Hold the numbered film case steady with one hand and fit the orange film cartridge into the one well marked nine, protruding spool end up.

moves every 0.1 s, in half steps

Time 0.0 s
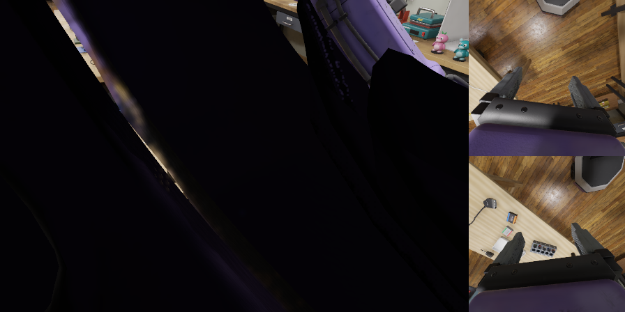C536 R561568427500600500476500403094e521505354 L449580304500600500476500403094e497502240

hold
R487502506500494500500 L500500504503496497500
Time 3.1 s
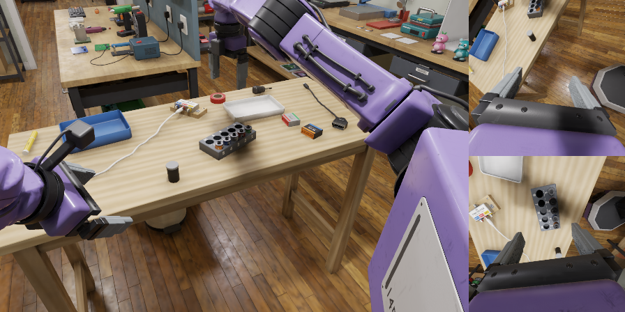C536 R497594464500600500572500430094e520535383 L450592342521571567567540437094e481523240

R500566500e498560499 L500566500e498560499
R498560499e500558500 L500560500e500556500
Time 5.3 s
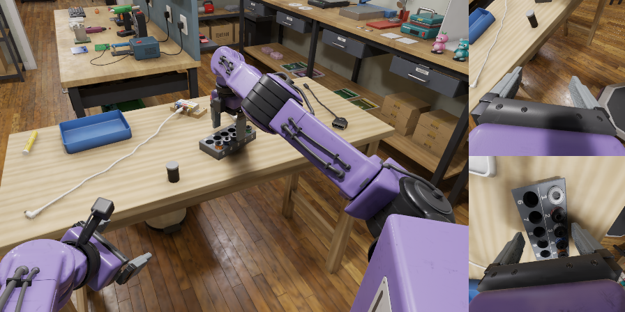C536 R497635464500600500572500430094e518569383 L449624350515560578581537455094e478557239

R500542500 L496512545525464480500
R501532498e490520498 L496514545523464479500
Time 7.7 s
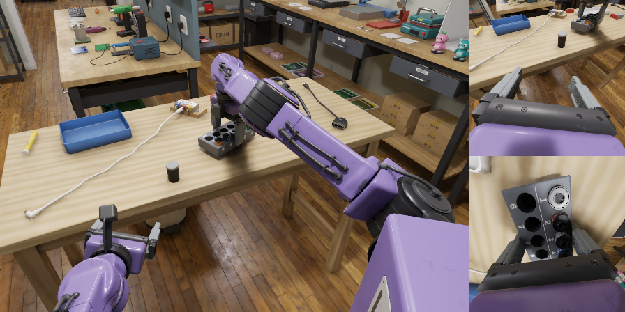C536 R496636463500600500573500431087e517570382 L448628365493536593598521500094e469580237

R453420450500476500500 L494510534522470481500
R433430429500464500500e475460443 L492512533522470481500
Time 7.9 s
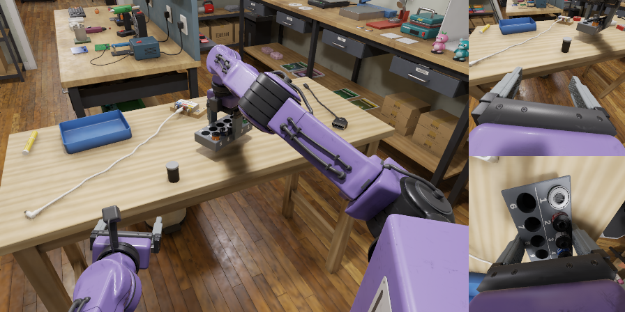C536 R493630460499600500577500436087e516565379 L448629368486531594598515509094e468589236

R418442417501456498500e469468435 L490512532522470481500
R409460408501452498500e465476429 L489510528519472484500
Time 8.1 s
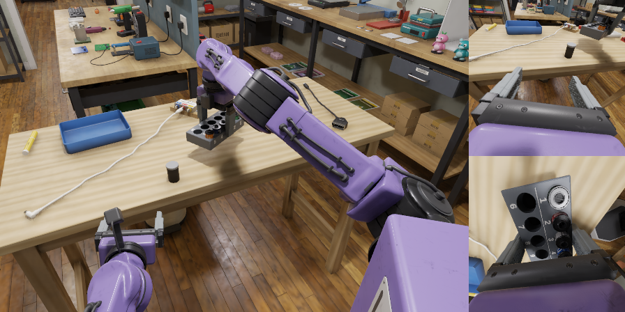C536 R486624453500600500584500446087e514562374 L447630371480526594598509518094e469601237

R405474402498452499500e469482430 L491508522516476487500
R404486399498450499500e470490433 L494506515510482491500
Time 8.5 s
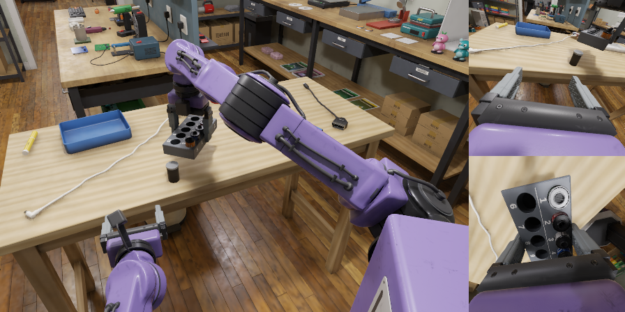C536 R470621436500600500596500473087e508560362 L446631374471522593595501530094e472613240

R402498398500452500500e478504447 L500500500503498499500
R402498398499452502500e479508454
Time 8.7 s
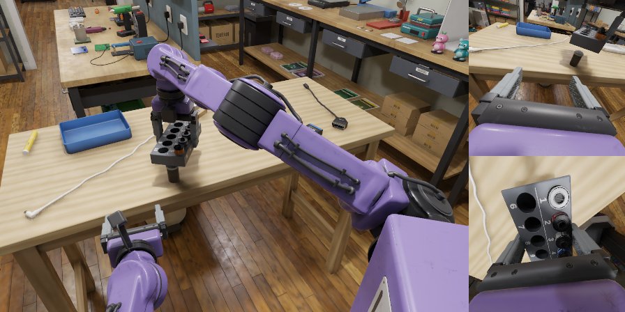C536 R461621428500600500599500487087e506560357 L446632374470521593595500530094e472614240

R403498401499450502500
R406500404500452500500 L502498501
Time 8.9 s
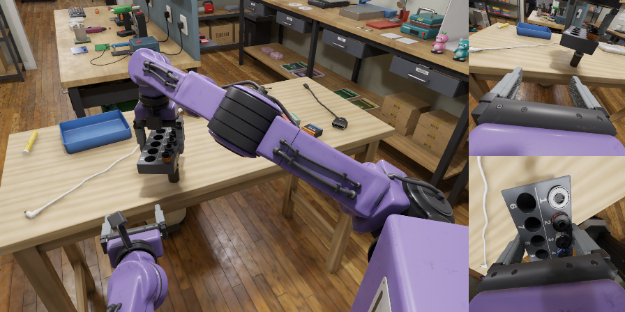C536 R453621419500600500600500501087e505561353 L446632374470521593595500531094e473614240

R413506409500452500500
R427520423500460500500
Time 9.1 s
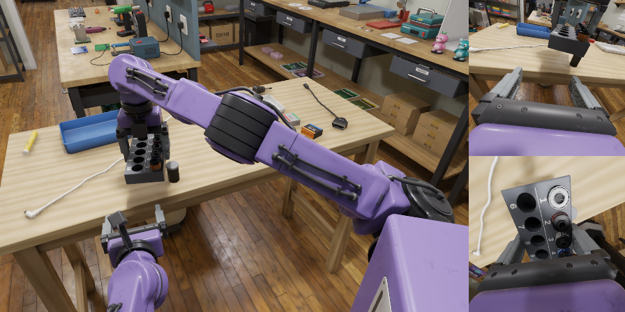C536 R445622411500600501599499516087e503563351 L446632374470521593595500531094e473614240

R442538439497468501500
R463558462497480501500
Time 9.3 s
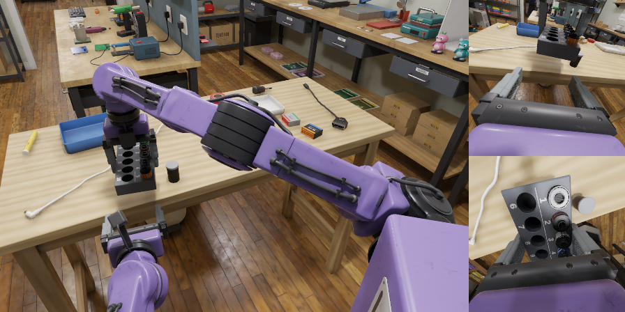C536 R439624405500600500597500526087e502565350 L446631374470521593595500531094e473614240

R480570480e483538489
R493574491500496500500e485536488
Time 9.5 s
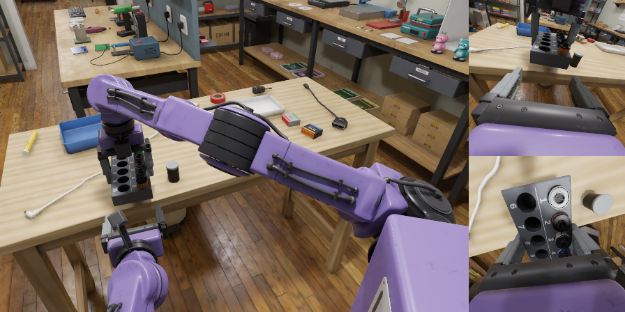C536 R437630403500600499595500530087e501568349 L446631374470521593595500531094e473614240

R497566497
R499548497
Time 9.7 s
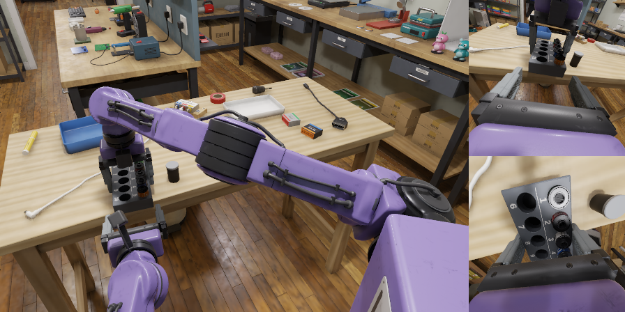C536 R437637403500600499595500531087e500571349 L446632374470521593595500531094e473614240

R502532501
R503518499
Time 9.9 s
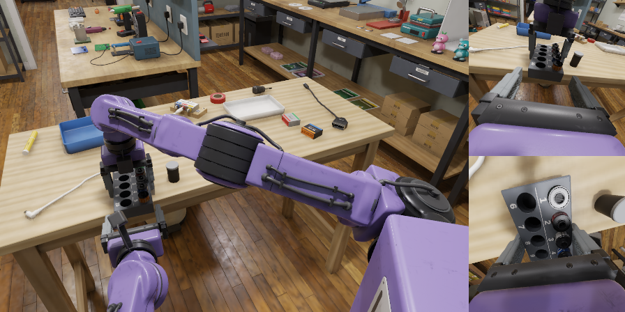C536 R437640403500600500595500531087e499573349 L446631374470521593595500531094e473614240

R503510499500500500510
hold
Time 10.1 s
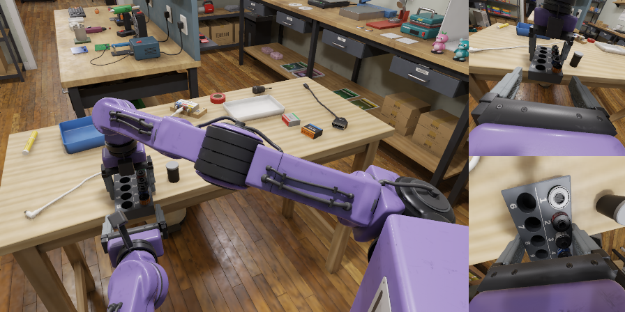C536 R437641403500600500595500531087e499573348 L446631374470521593595500531094e473614240

R500500500
hold
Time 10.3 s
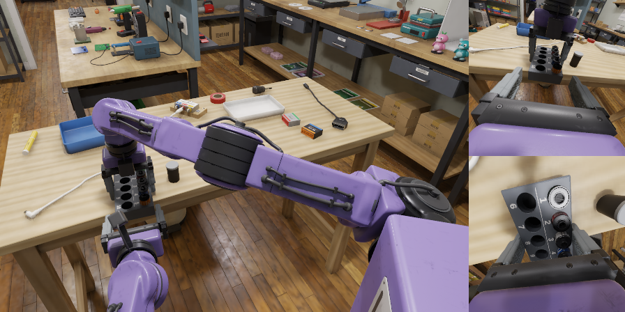C536 R437641403500600500595500531087e499573348 L446631374470521593595500531094e473614240

R500500500500500500500
hold
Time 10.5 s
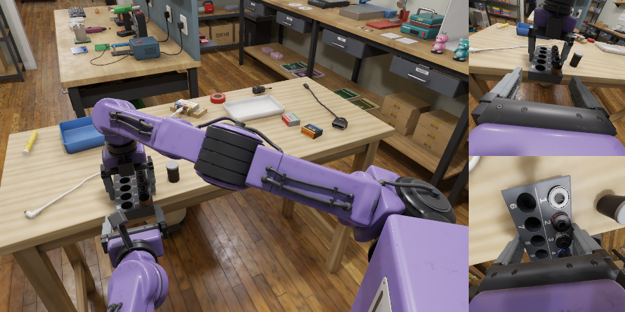C536 R437641403500600500595500531094e499573348 L446631374470521593595500531094e473614240

hold
hold
R500484500 L500516506
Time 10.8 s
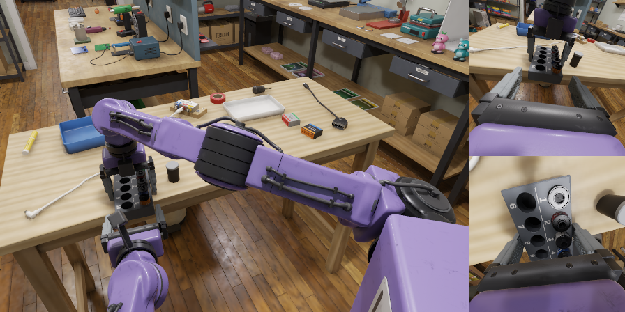C536 R437641403500600500595500531094e499573348 L446631374470521593595500531094e473614240

R500466500 L497532514
R500446500 L493542523
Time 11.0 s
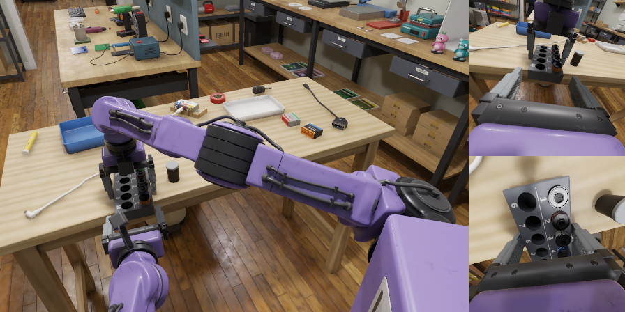C536 R437639403500600500595500531094e499572348 L446634375470521593595500531094e474615241

R503438499 L491540529
R508442490 L489536534
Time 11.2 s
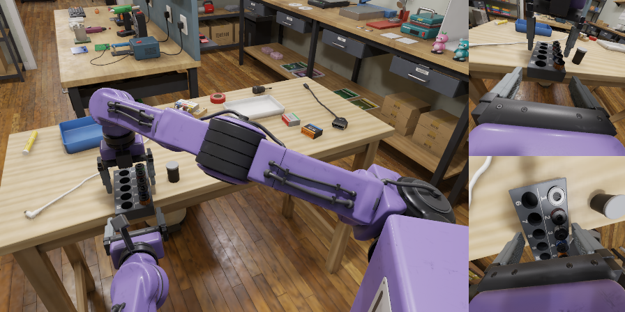C536 R437634403500600500595500531094e500570349 L445637378470521593595500531094e475617244

R516454480500500500460 L488528538
R526470465500500500460e504466444 L488520538
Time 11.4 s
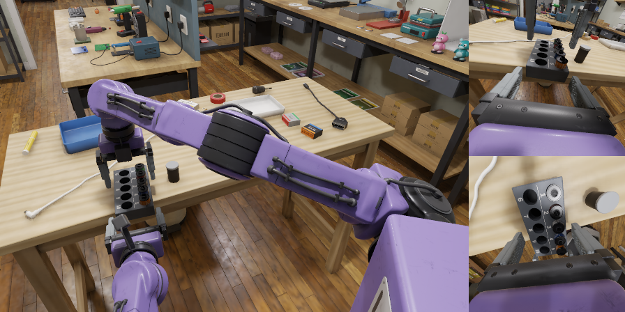C536 R438630402500600500595500531085e501567347 L444640381470521593595500530094e478618248

R536486456500500500460 L488512536
R543496450500500500485 L491504529
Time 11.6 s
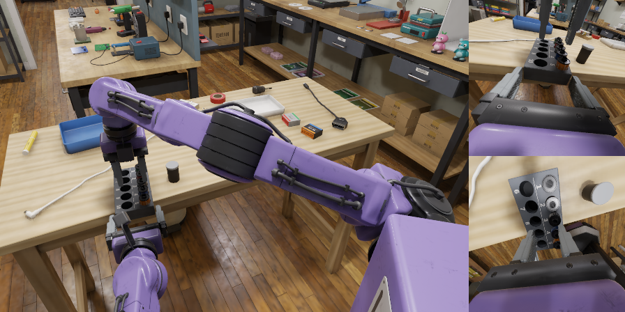C536 R440628398499600500595501531045e501564341 L443641384470521593595500530094e480617253

R543502450e518460436 L493502519
R535504458e520464454 L496500511
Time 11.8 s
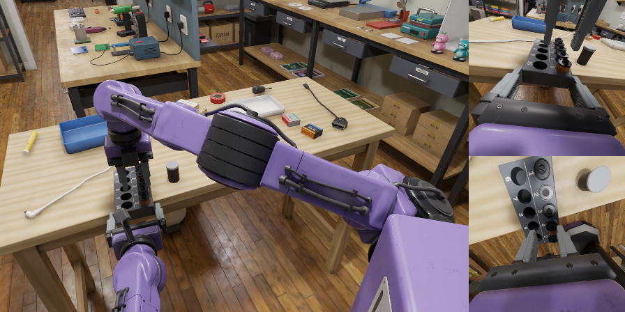C536 R444628394499600500595501531040e502561334 L442642386470521593595500530094e482616256

R527504468e515472472 L498500506500500500486
R516502480e512480485
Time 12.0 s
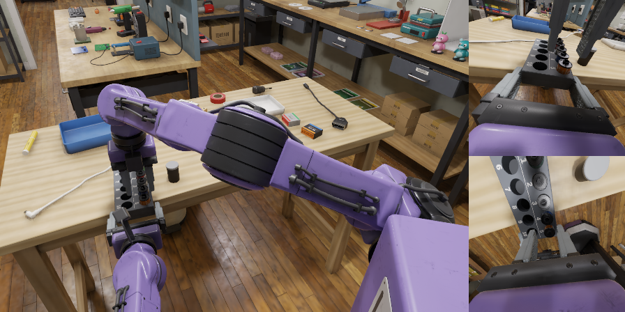C536 R447629391499600500595501531040e504558331 L442642387470521593595500531088e482616257

R508500490e508486497
hold
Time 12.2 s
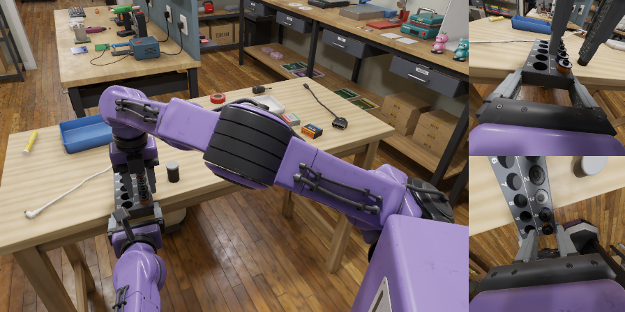C536 R447629390499600500595500531040e505556331 L442642387470521593595500530088e482616257

hold
L500500500500500500490
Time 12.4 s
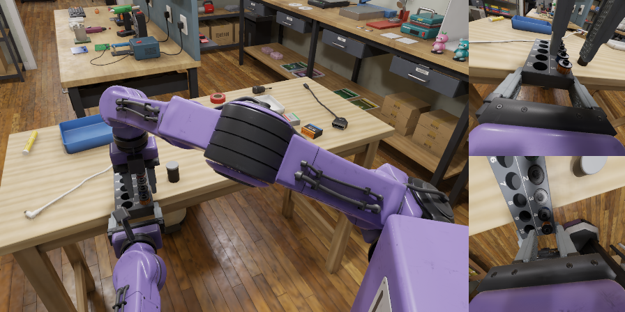C536 R448629390500600500595500531040e505556331 L442642387470521593595500530088e482616257

hold
hold
R500512500
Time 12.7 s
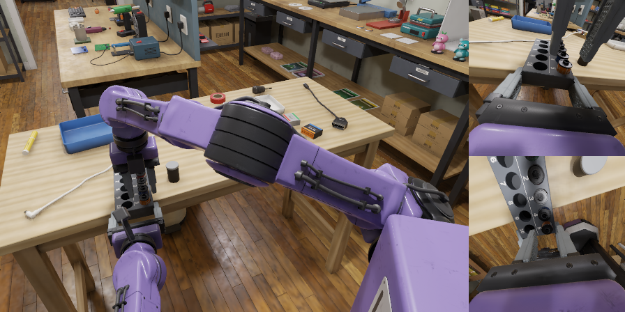C536 R448629390500600500595500531040e505556331 L442642387470521593595500530088e482616257

R501524503e499502508
R501534503e499500515
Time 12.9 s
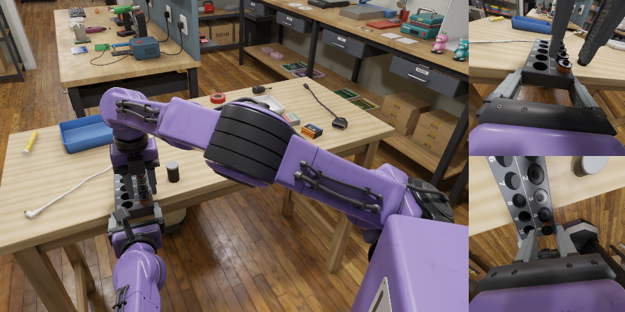C536 R448630390500600500595500531040e505556331 L442642387470521593595500530088e482616257

R501534503e502496518
R500526500e501496515
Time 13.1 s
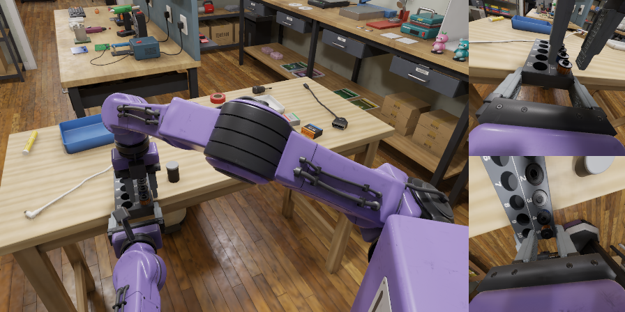C536 R448633390500600500595500531040e505556333 L442642387470521593595500530088e482616257

R500518500e502494511
Re502496507
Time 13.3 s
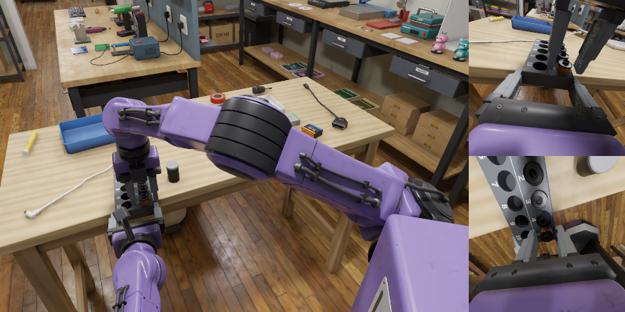C536 R448635390500600500595500531040e505556334 L442642387470521593595500530088e482616257

hold
hold
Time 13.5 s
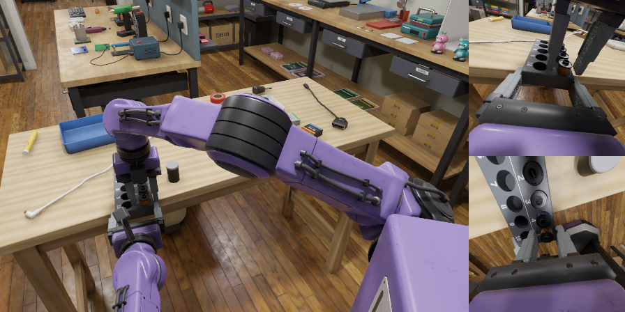C536 R448636390500600500595500531040e505555334 L442642387470521593595500530088e482616257

R501500498500500500478
hold
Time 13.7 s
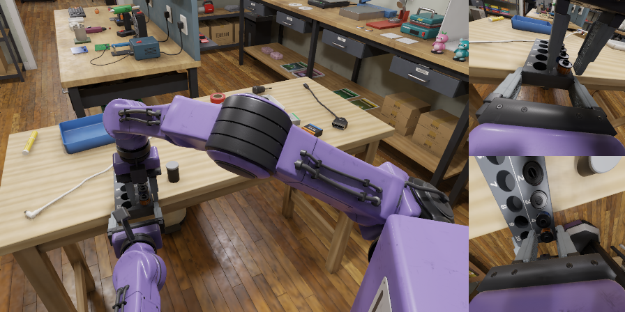C536 R448636390500600500595500531034e505555334 L442642387470521593595500530088e482616257

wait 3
R500500500500500500493
hold
hold
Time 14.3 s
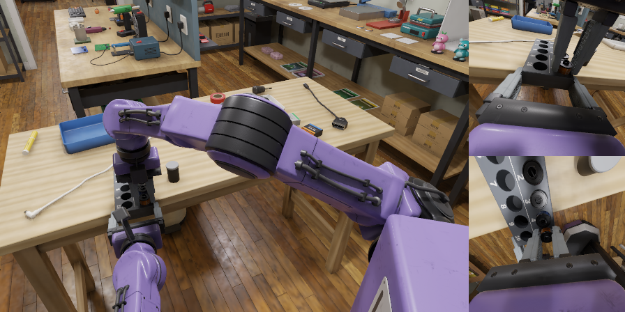C536 R448636390500600500595500531023e505555334 L442642387470521593595500530088e482616257

R500492500
R500480500e507486509
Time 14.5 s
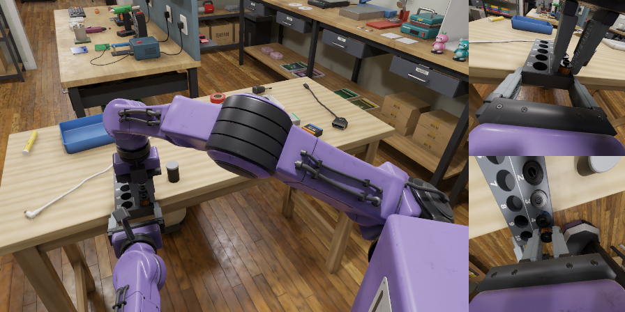C536 R448635390500600500595500531023e505555334 L442642387470521593595500530088e482616257

R500462500e516474515
R500450500e523466519
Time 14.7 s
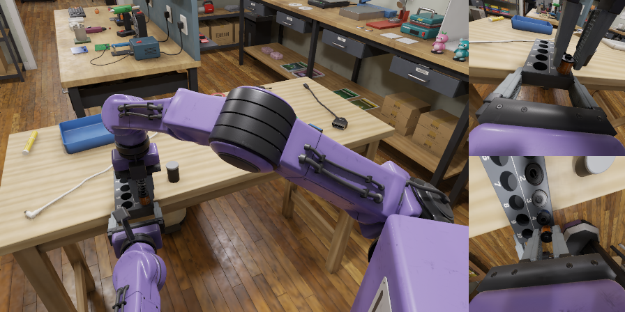C536 R448632390500600500595500531023e507553335 L442642387470521593595500530088e482616257

R500444500500500500504e524466520
R497446501
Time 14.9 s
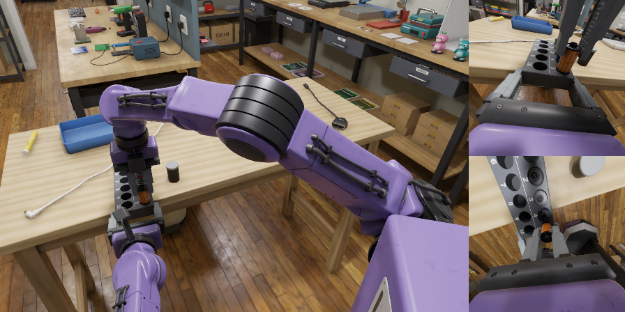C536 R448627390500600500595500531024e509550337 L442642387470521593595500530088e482616257

R483456504
R468470511
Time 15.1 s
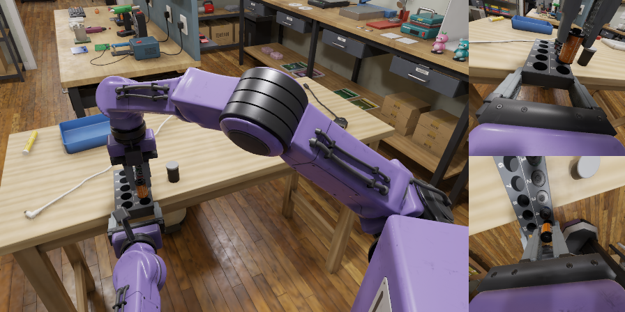C536 R446623390500600500595500531024e510549338 L442642387470521593595500530088e482616257

R449488517
R439504520
